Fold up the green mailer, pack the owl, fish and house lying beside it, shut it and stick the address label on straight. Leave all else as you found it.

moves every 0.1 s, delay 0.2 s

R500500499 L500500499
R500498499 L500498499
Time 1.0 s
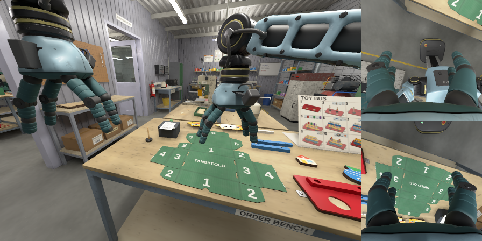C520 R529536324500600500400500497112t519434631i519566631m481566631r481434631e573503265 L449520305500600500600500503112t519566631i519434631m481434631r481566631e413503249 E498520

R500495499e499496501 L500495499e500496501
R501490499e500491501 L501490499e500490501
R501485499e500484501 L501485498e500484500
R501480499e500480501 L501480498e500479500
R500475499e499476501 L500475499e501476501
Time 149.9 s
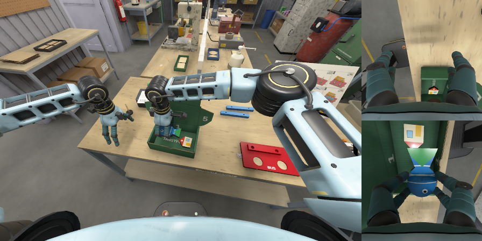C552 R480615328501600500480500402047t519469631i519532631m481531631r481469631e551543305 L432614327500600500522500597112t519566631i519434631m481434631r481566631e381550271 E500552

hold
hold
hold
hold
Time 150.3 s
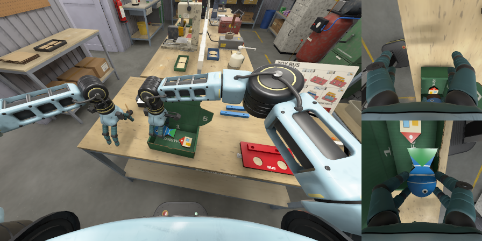C552 R477615328500600500478500402047t519469631i519532631m481531631r481469631e548544304 L432613327500600500522500597112t519566631i519434631m481434631r481566631e381550271 E500552

hold
hold
R502499499
hold
R502499499
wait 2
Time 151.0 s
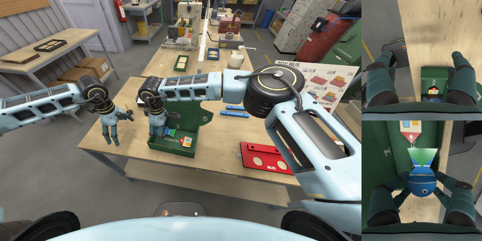C552 R477615328500600500478500402047t519469631i519532631m481531631r481469631e548543304 L432614327500600500522500597112t519566631i519434631m481434631r481566631e381550271 E500552

R504514508
R505531517
R506550520
R505559516
R504557509
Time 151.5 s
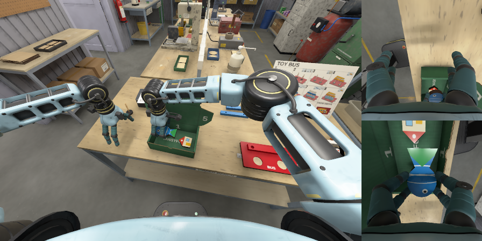C552 R478624333500600500478500402047t519469631i519532631m481531631r481469631e547549305 L432613327500600500522500597112t519566631i519434631m481434631r481566631e381550271 E500552

R503548503
R502533500
R501520499
hold
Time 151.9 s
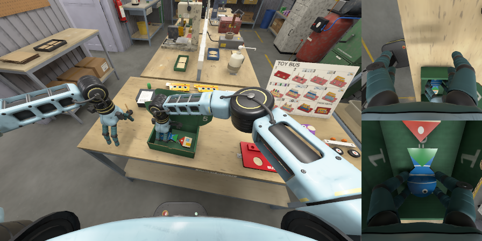C552 R479640335500600500479500402047t519469631i519532631m481531631r481469631e544557304 L432614327500600500522500597112t519566631i519434631m481434631r481566631e381550270 E500552

hold
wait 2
Rt500506499i501490498m501491498r501509498
Rt500499500i500499500m500499500r500499500
Rt500498500i500502500m500502500r500498500
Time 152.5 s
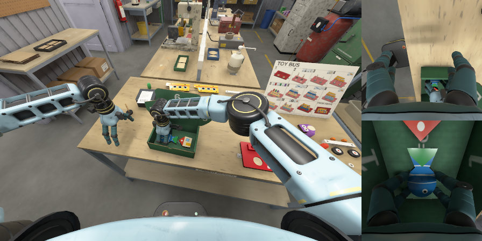C552 R479644335500600500479500402049t519468631i519533631m481532631r481468631e543560303 L432614327500600500522500597112t519566631i519434631m481434631r481566631e381550271 E500552

Rt500496500i500504500m500504500r500496500
Rt500496500i500504500m500504500r500496500
Rr500497500
Rm500503500r500498500
Rm500502500
Rt499499500r500499500
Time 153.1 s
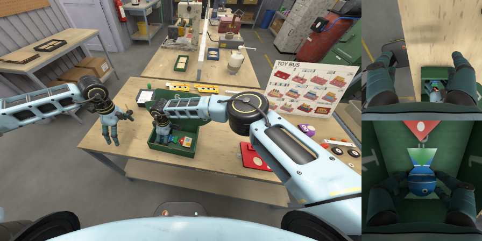C552 R479644335500600500478500402058t518463631i519537631m481537631r481464631e543560303 L432614327500600500522500597112t519566631i519434631m481434631r481566631e381550271 E500552

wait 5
R501492499
R501478499
R501461497
R501446494
R508441490499502500500
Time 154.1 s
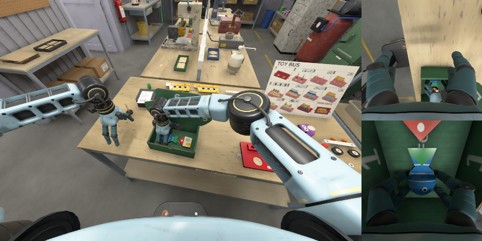C552 R479640335500600500478500402058t518463631i519537631m481537631r481463631e544557304 L432614327500600500522500597112t519566631i519434631m481434631r481566631e381550271 E500552

R518443485499505500500
R536452481499510500500
R555464479500515500500
R570474480499519500500
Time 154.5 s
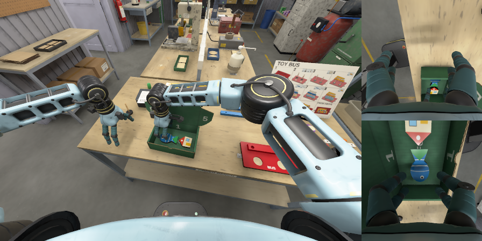C552 R482620332500600500475500403058t518463631i519537631m481537631r481463631e554545305 L432614327500600500522500597112t519566631i519434631m481434631r481566631e381550271 E500552

R579481480499521500500e574477484
R581484481499523499500e573482477
R582487482499523499500e573487469
R582490483498524499500e570495463
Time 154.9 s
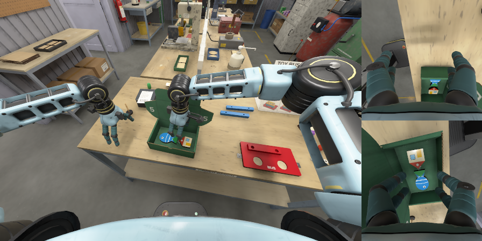C552 R505611326499600501454501411058t518463631i519537631m481537631r481463631e580536301 L432614327500600500522500597112t519566631i519434631m481434631r481566631e381550271 E500552

R583493486498525499500
R584496486498525499500
R584497486499526499500
R583498483499526499500
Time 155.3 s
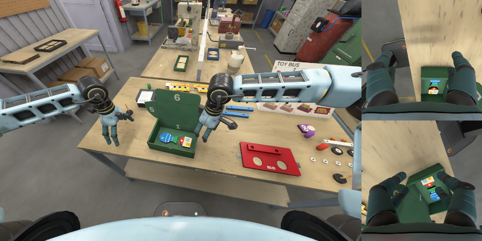C552 R530608321499600501434500425058t518463631i519537631m481537631r481463631e599535290 L432614327500600500522500597112t519566631i519434631m481434631r481566631e381550271 E500552

R582498479499527499500
R581498475499528499500
R580498473499529499500
R580501475499529499500
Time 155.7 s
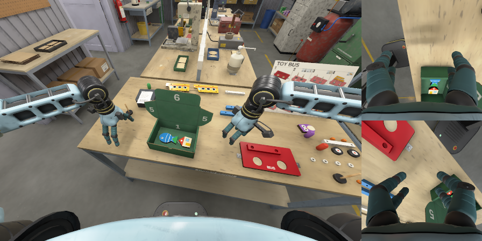C552 R562607315499600500412499453058t518463631i519537631m481537631r481463631e622544262 L432614327500600500522500597112t519566631i519434631m481434631r481566631e380550271 E500552

R580505479499530499500
R579510483499530498500e502530446
R578514488499530498500
R568514491499526498500
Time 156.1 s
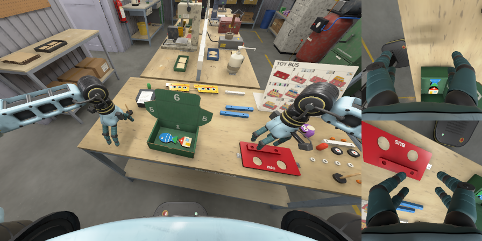C552 R586607309498600501402499481058t518463631i519537631m481537631r481463631e627553243 L432614327500600500522500597112t519566631i519434631m481434631r481566631e380550271 E500552

R553512493499520499500
R534507495499513499500
R517504497500507499500
hold
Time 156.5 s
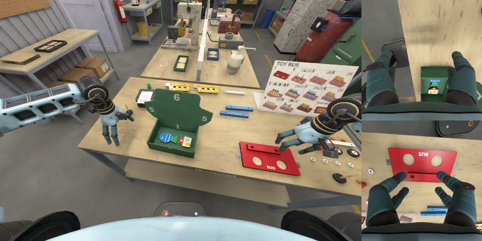C552 R611612305499600500401499515058t518463631i519537631m481537631r481463631e626560230 L432614327500600500522500597112t519566631i519434631m481434631r481566631e380550271 E500552

hold
hold
hold
hold
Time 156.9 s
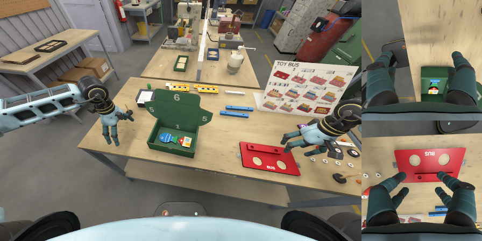C552 R614612305500600500402500519058t518463631i519537631m481537631r481463631e626560229 L432614327500600500522500597112t519566631i519434631m481434631r481566631e381550271 E500552

hold
R499499499
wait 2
B499498501
B496491504
B492481510
B488471515
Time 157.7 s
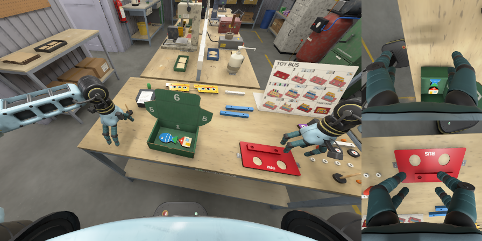C552 R614612305500600500402500519058t518463631i519537631m481537631r481463631e627560229 L432614327500600500522500597112t519566631i519434631m481434631r481566631e382550270 E500552

B484461519
B481453523
B478446527
B476441530
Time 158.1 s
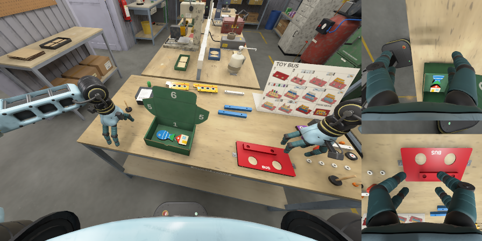C552 R614612305500600500402500519058t518463631i519537631m481537631r481463631e629560229 L433614327500600500523500597112t519566631i519434631m481434631r481566631e384550269 E500552

B475437531
B474436532
B474435532
B475436532
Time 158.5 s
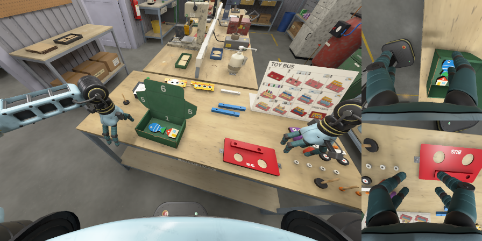C552 R614612305500600500402500519058t518463631i519537631m481537631r481463631e626560229 L432614327500600500522500597112t519566631i519434631m481434631r481566631e381550271 E500552

B476439530
B478445528
B480451525
B483459521
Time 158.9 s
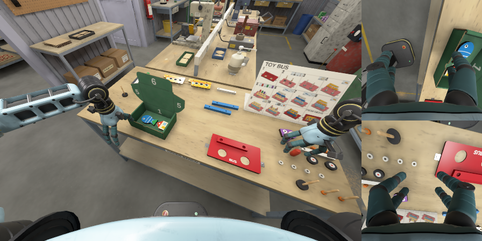C552 R614613305500600500402500519058t518463631i519537631m481537631r481463631e628560230 L432614328500600500522500597112t519566631i519434631m481434631r481566631e382550269 E500552

B486467516
B490477512
B494487507
hold
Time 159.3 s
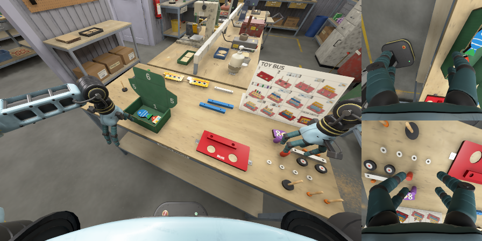C552 R613613305500600500402500519058t518463631i519537631m481537631r481463631e626560230 L431614328500600500522500597112t519566631i519434631m481434631r481566631e380550271 E500552

hold
hold
hold
hold
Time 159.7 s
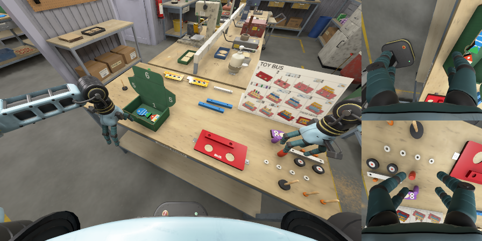C552 R613612305500600500402500519058t518463631i519537631m481537631r481463631e626560230 L431614328500600500522500597112t519566631i519434631m481434631r481566631e380550271 E500552

R511502511t500496500i500505500m500505500r500495500
R521505525t500484500i500517500m500517500r500483500
R533509542t500480500i500520500m500520500r500479500
R540511550
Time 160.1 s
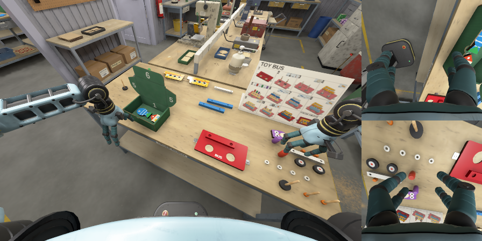C552 R614613306500600500402500519060t518462631i519538631m481538631r481463631e626560230 L432614327500600500523500597112t519566631i519434631m481434631r481566631e380550271 E500552

R543511554
R542509551
R534507541
R524505529i500501500
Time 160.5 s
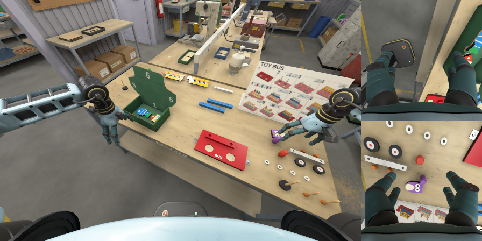C552 R629617324499600499402499519098t518442631i519557631m481557631r481443631e625550251 L432614327500600500522500597112t519566631i519434631m481434631r481566631e380550271 E500552

R513502516
hold
R501499501
hold
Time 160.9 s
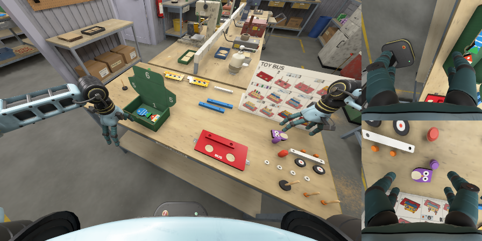C552 R637619334499600499402499519099t518442631i519558631m481558631r481442631e623548260 L432614327500600500522500597112t519566631i519434631m481434631r481566631e380550271 E500552

hold
R500514506500503499500t500502500i500499500m500499500r500502500
R502530513500505500500t500501500
R502546517500507500500r500501500
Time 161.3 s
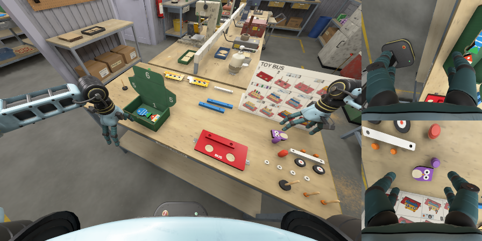C552 R637619334500600500402500519100t518442631i519558631m481558631r481442631e623548260 L432614327500600500522500597112t519566631i519434631m481434631r481566631e380550271 E500552

R502552517500506500500i500499500
R501550511
R501542504501502499500
R500529500
